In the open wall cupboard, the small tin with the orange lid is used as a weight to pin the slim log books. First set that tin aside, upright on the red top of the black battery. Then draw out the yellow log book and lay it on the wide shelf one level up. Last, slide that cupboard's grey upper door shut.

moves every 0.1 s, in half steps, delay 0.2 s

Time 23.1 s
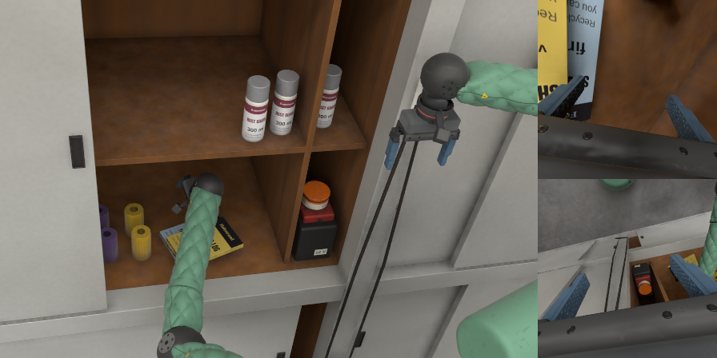C542 R600720509500600500403500476110e725684504 L474869615468581550456441567110e488840462

L552478422532502520500
L557482418532502520500
L556484415532500520500
L555488417532500520500
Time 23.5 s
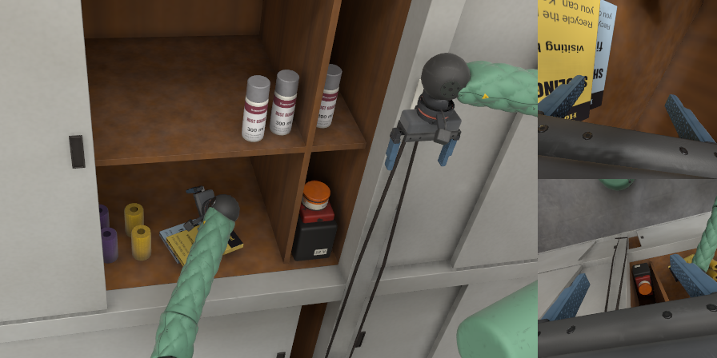C542 R600719508500600500403500476110e725684504 L483863602459565564465424554110e481848447

L558490416534500521500
L556490419532500520500
L549508427531500522500e508542436
L540536438531500522500e517546440
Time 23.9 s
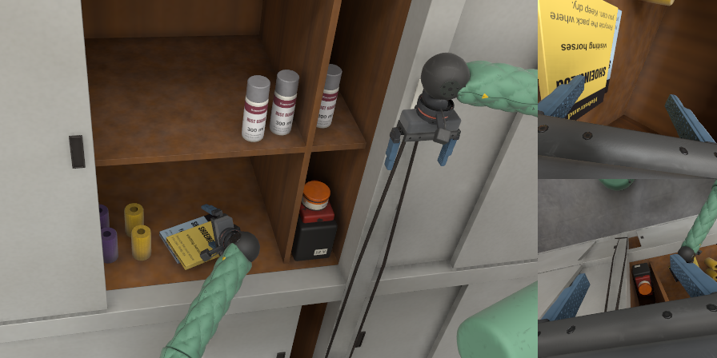C542 R600720508500600500403500476110e725685504 L494861585451542576477409535110e477857428

L530552457527500517500e526546455
L522552473519500512500e527538472
L510534488512500508500
L506516494
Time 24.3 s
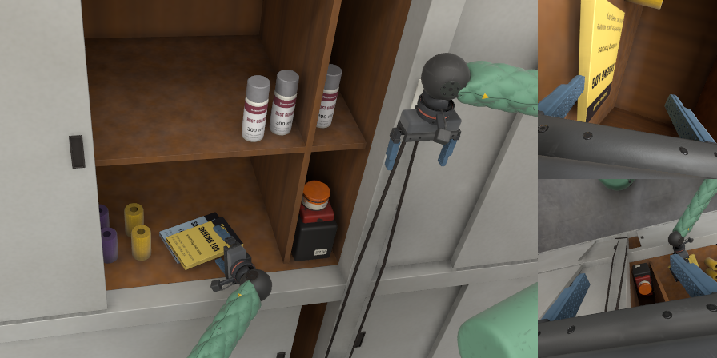C542 R600719508500600500403500476110e725685504 L501868573447520582489402517110e479866414

hold
hold
hold
L497502505
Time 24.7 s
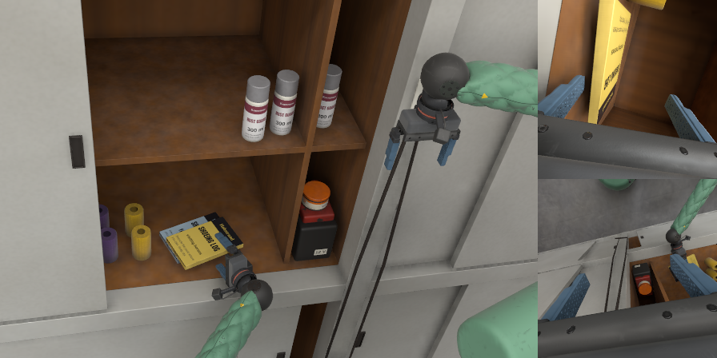C542 R600720508500600500403500476110e725685504 L502872573447516583491401513110e481869411

L491508514
L486510526
L481506533
L477502540
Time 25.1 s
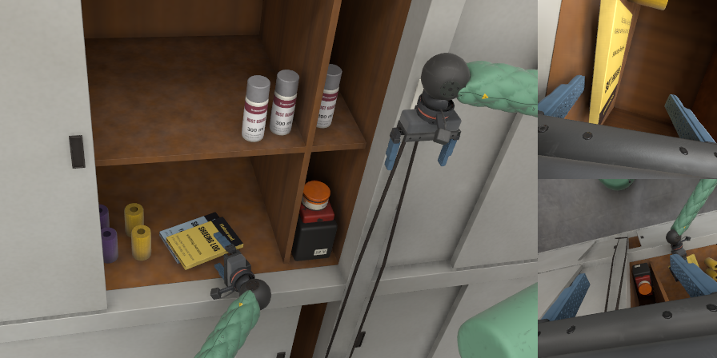C542 R600719508500600500403500476110e725685504 L500873575447516583491401513110e481869412

L478498538
L482496529
L489496517
L494496510
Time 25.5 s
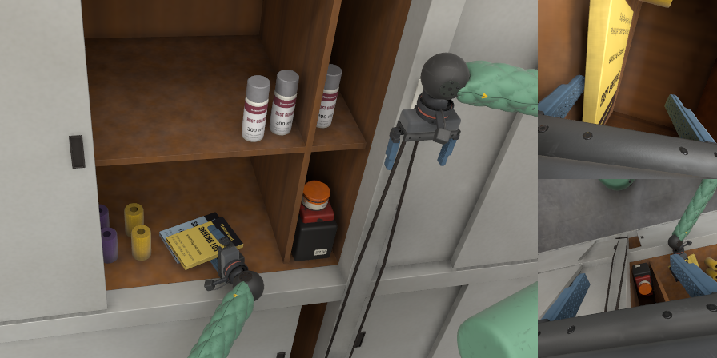C542 R600720508500600500403500476110e725685504 L495875583447516583491401513110e483869417

hold
hold
R504498498 L504496498500500500460
L504496498500500500460
L504496498502500501460
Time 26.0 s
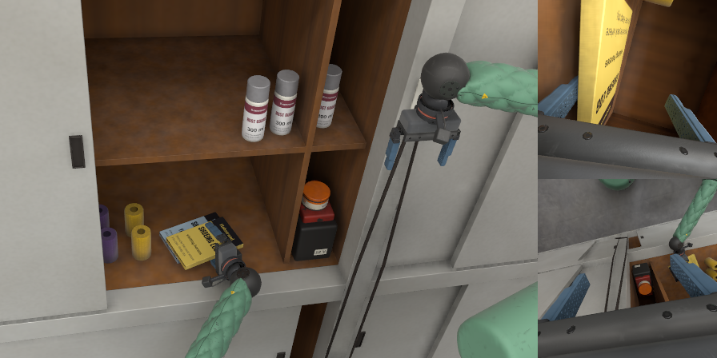C542 R600720508500600500403500476110e725685504 L494875585447516583491401513110e483868419

L502494497502500501460
L501494498500500500460
L501494498500500500460
L504496498500500500461
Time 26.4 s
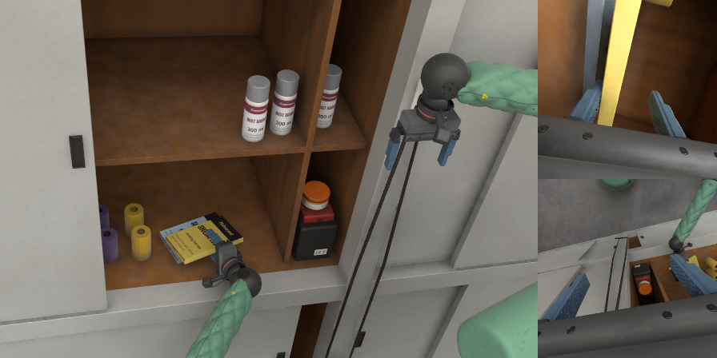C542 R600720508500600500403500476110e725685504 L494875585447516583492401513049e483868419

L504496498
hold
hold
hold
hold
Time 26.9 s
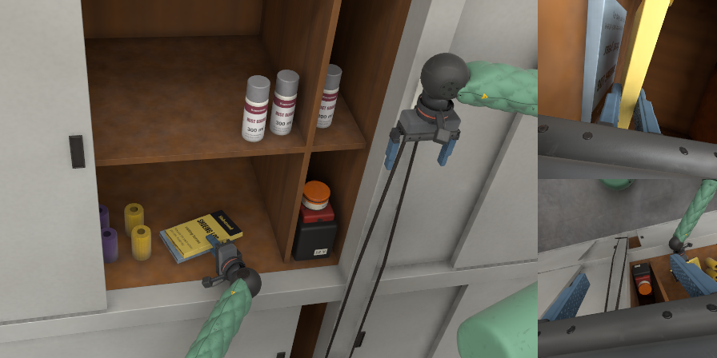C542 R600720508500600500403500476110e725685504 L494875585447516583491401513018e483868419

L500480493
L500466486e488486504
L497444467502502501500
L496432450502508501500
L494422427502514501500
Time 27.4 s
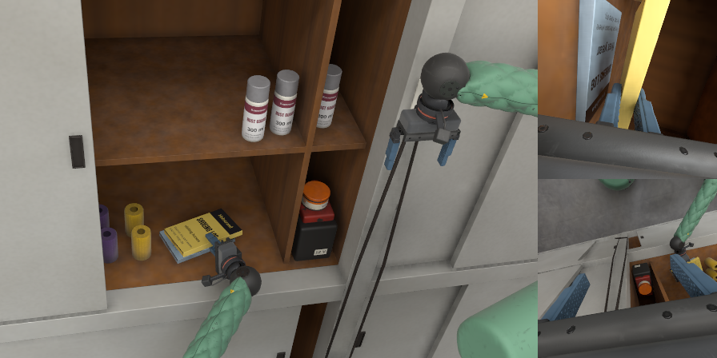C542 R600720508500600500403500476110e725685504 L493871583447516583491401514018e481867418

L493420415502516501500
L491418409502518501500
L493420410502518501500
L492416412502518501500
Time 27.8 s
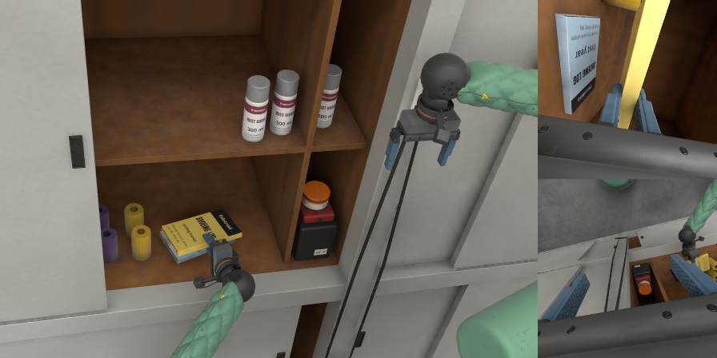C542 R600720508500600500403500476110e725684504 L492856568455516588492401514018e469858406

L494416416502518501500e434408429
L494412423500516500500
L493408429500514500500
L494404439502512501500
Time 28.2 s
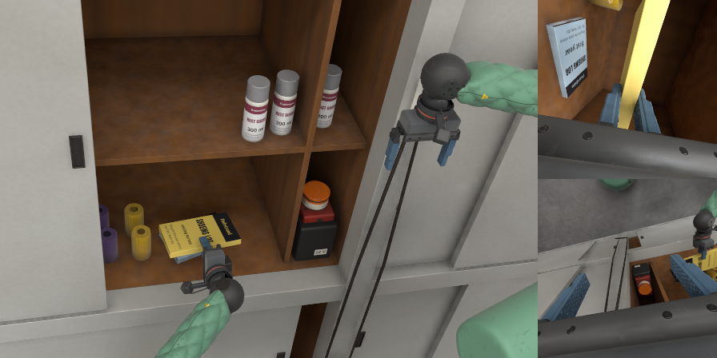C542 R600720508500600500403500476110e725685504 L490840551466516593494401515018e455842389

L495398445502510501500
L495394452502508501500
L497390460502506501500
L496384469502504501500
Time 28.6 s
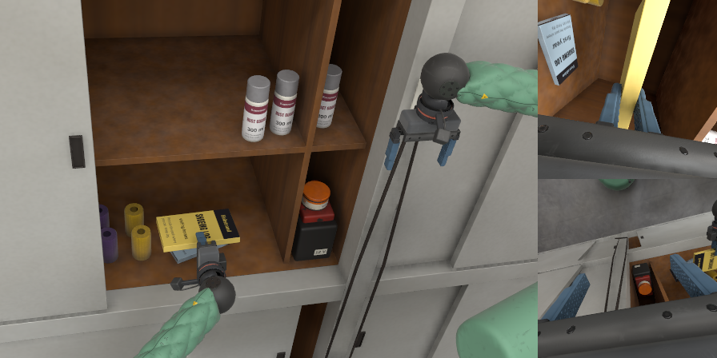C542 R600720508500600500403500476110e725685504 L489822539474517595495401516018e444821377

L496384476
L495380482502502501500
L498376485
L498376485
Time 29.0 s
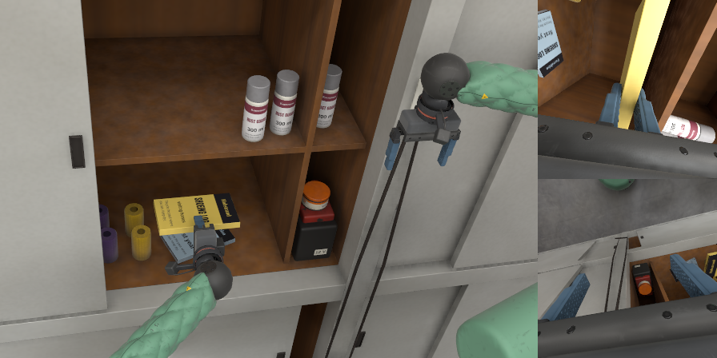C542 R600720508500600500403500476110e725685504 L487799533476516596496401516018e439803371

L497378486
L495384490504500500500
L490394496
L480420516506500502500
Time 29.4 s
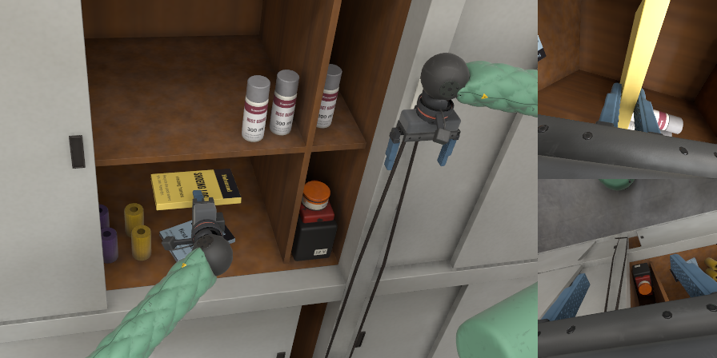C542 R600720508500600500403500476110e725685504 L486775531476517596496401516018e438793371

L468448539508500503500
L454480565512500503500
L448502578515500502500
L454512568512500503500e512548552
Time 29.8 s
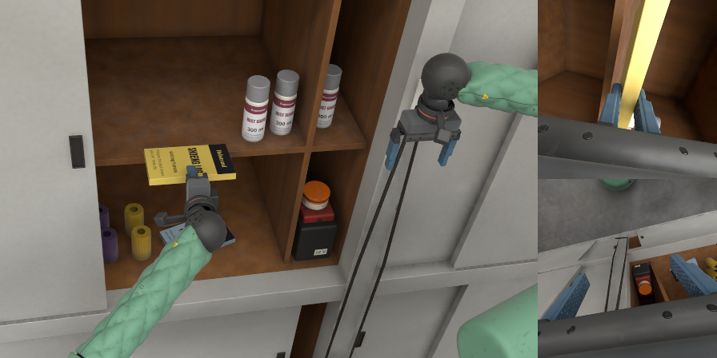C542 R600720508500600500403500476110e725685504 L481761536477513596497401512018e437793376

L470506543508500503500
L488498516
hold
L505494496
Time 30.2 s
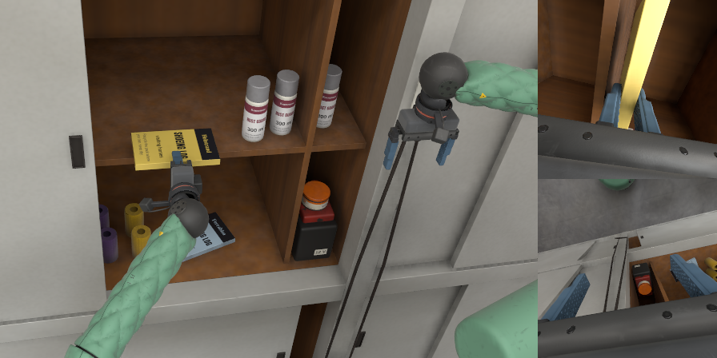C542 R600720509500600500403500476110e725685504 L471764549477506597499400506018e439801384

hold
hold
hold
hold
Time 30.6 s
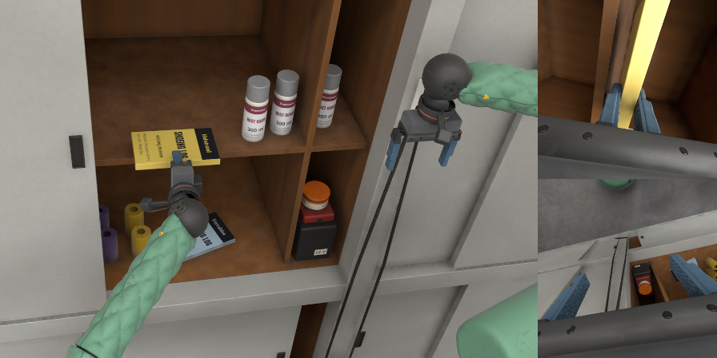C542 R601719508500600500403500476110e726685504 L472764548477506597499400506018e439801385

L501496498
hold
hold
L505494496
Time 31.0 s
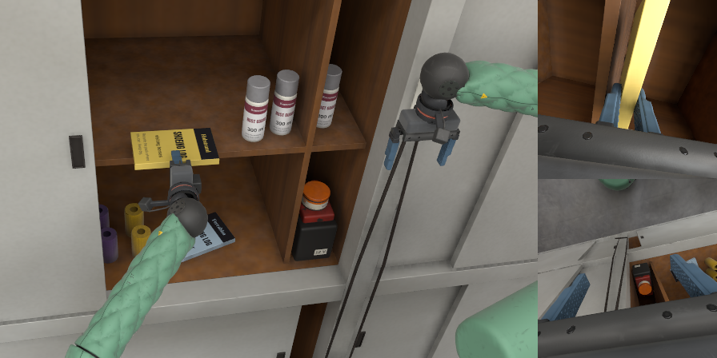C542 R600720509500600500403500476110e726685504 L471764549477506597499400506018e439802385

hold
L502498504504500500500
L501502510
L497508519504498500500
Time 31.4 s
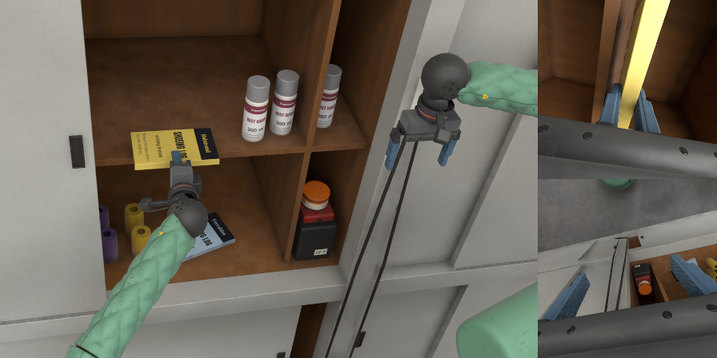C542 R600720508500600500403500476110e726685504 L471764549477506597499400506018e439802385

L495512530506498502500
L496516533506500502500
L497518527506500502500
L500514514
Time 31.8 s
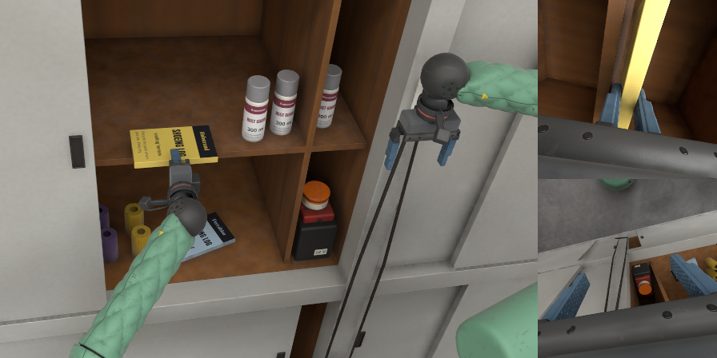C542 R600720508500600500403500476110e726685504 L470767554476503597499400503018e440806389

L502510504
L502502497502500501500
L504500498
hold
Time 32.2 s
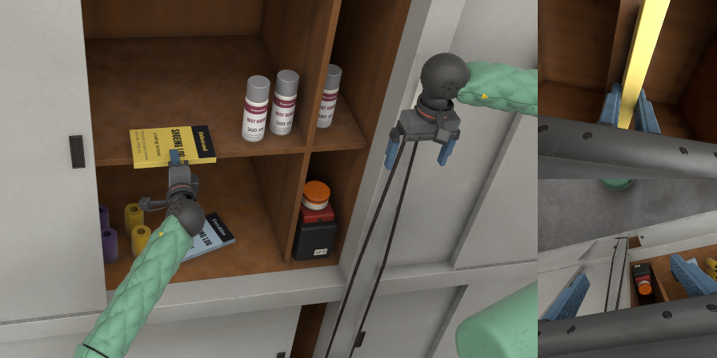C542 R600720508500600500403500476110e726685504 L469771557476500597500400500018e442810392

hold
hold
L504500498498500499514
hold
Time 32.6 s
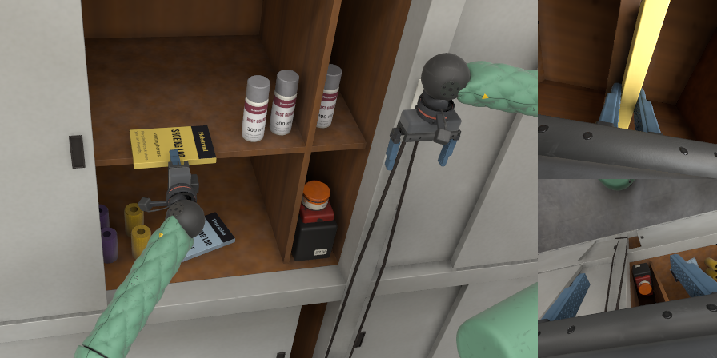C542 R600720508500600500403500476110e726685504 L469771557476500597500400500018e442811392

hold
hold
L505494492
L507494481
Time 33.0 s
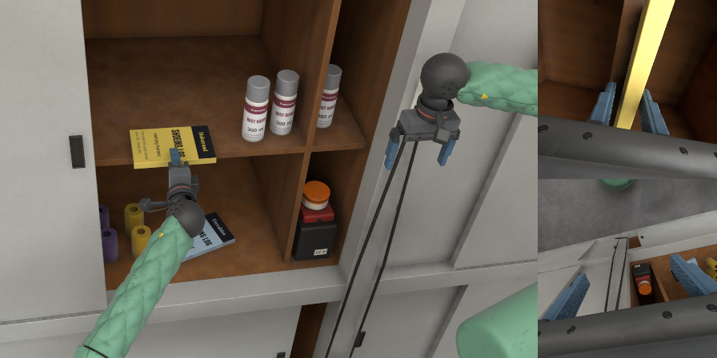C542 R600720508500600500403500476110e725685504 L469771558476501597500400501032e442811392

L511492464
L515490450497500501500
L514484452489500498500
L509474468479500496500
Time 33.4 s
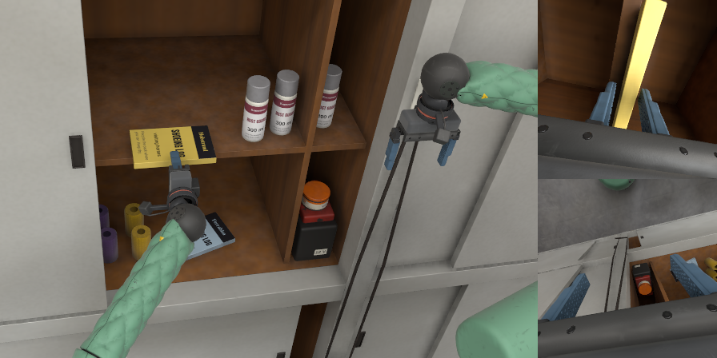C542 R600720508500600500403500476110e726685504 L470771553476501597500400501032e441809388

L506472490475500494500
L504476509475500494500
L497484531483500496500
L492490547
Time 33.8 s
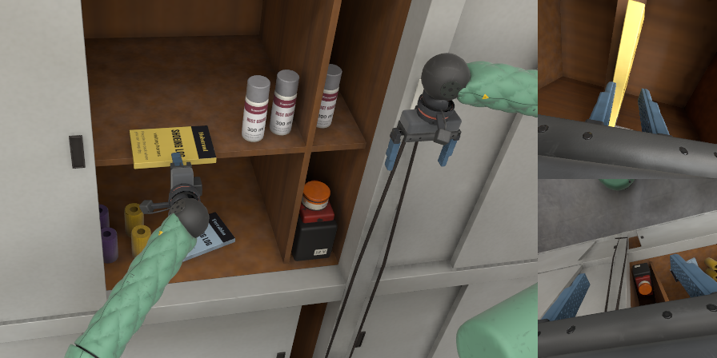C542 R600719508500600500403500476110e726685504 L472767548476515596496401514032e439800385

L488494556498500499500
L487496558
L489496559500500500500
L491494556
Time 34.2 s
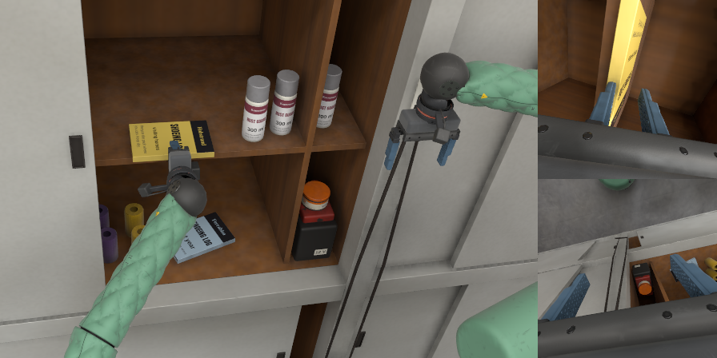C542 R600720509500600500403500476110e725685504 L469765558476521595495402520032e440802396

L493496548
L495496535
L497496519
L500494507
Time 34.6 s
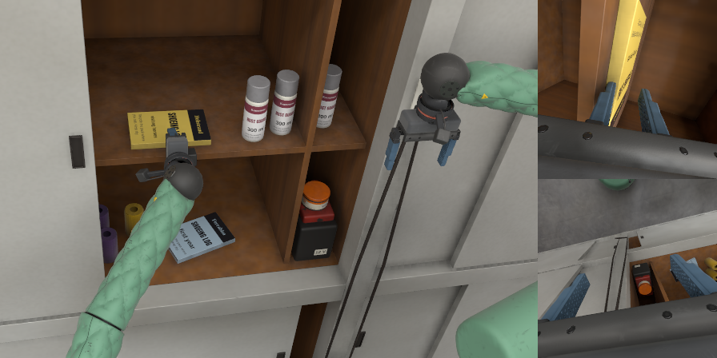C542 R600720508500600500403500476110e726685504 L466765569476521595495402520032e443806407

hold
hold
hold
hold
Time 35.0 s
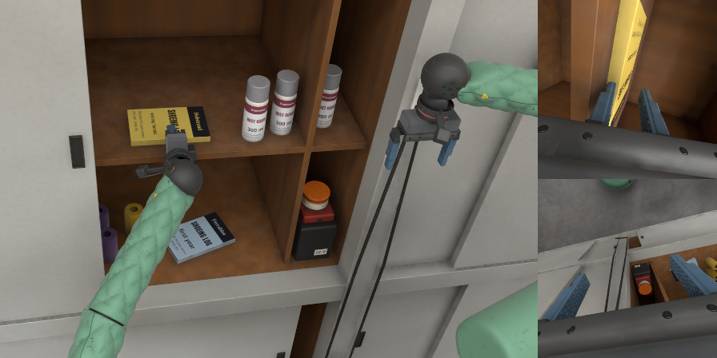C542 R600720508500600500403500476110e726685504 L466765571476521595495402520032e444806410

hold
L506494494
hold
hold
hold
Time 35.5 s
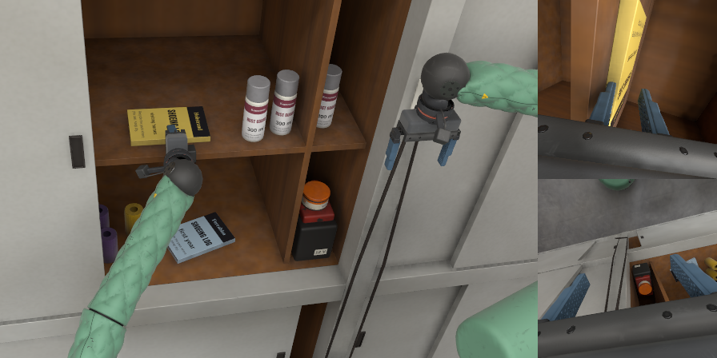C542 R600720508500600500403500476110e726685504 L466765571476521595495402520032e444806410

R506496494 L507492478498502506500
R508494491 L512486458497502512500
R512488481 L515478431495504523500
R514484474502500501500 L513474416493506529504
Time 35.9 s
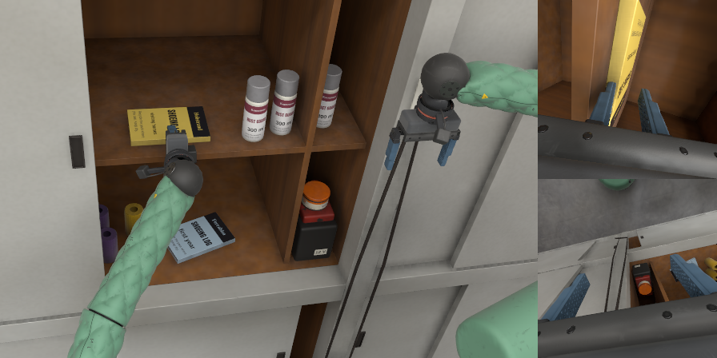C542 R600720508500600500403500476110e726685504 L466765570477521595496402521032e443806408

R515480469502498501500e499492494 L502474411492508535500
R513476468502498501500 L494478420491508537500
R511472471 L487480428489508536500
R507470478502500501500 L485480431490508534507
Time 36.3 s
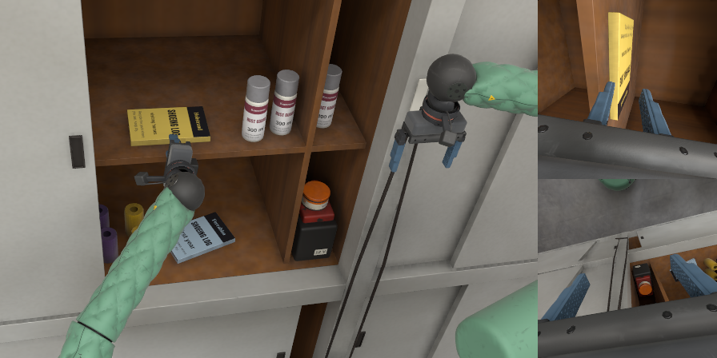C542 R602717504500600501403500476110e727683502 L468761555476520595516404524036e439796393

R504470486 L485480431492510535500
R501472487502498501500 L486480432492508535500
R502476489 L485480431491508537500
R504482490 L482478432491508537505
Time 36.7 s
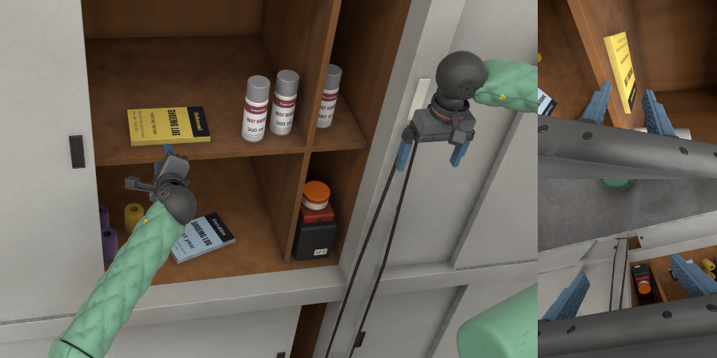C542 R603712499499600502403500475110e728681500 L464757540476521595541413529043e436784375

Re487496499 L478478434492508535500
L474478441490508534504
L467480448489508536500
L460480455491508537500
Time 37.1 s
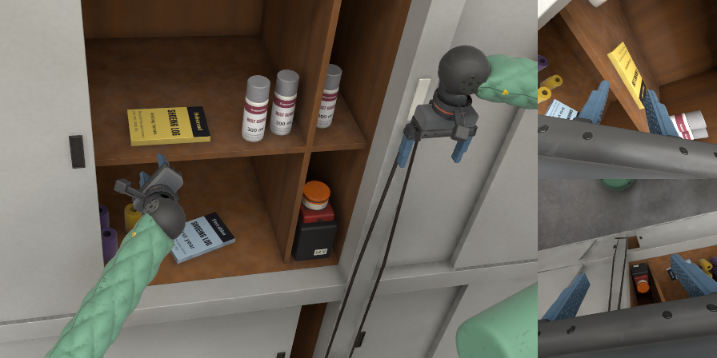C542 R603708498499600502403500474110e728680499 L460754527476520595562428531048e438772357

L455482467492508535500
L448480469492508535500
R504498498 L442480475492508535500
L438480477492508535500
